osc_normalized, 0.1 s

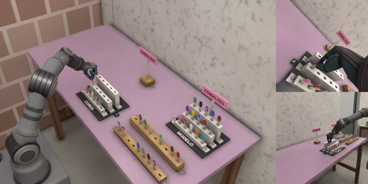R 499 271 109, 9 0 -100, 99 -8 9, 0, tips 13 31 104, 14 44 106, 6 38 54. Base. Camera -12 -828 1046, 44 61 -66, 81 -58 0

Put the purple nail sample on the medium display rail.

[-0.006, 0.000, -0.001, 0.000, 0.000, 0.000, 0.99, 0.000, 0.000, 0.000, 0.000, 0.000, 0.000, 0.000, 0.000, 0.000, 0.000, 0.000, 0.000]
